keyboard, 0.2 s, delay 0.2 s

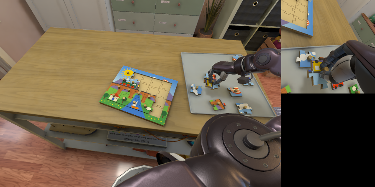R 306 449 380, -1 100 -1, -59 0 81, 5, tips 13 29 105, 20 45 106, 6 48 106, -8 34 54, -18 33 49. Base. Head -34 55. Camera 530, 0 82 57, 100 0 0

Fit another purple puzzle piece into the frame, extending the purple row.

> a29 w2 q9 x5 thumb -1 -1 0
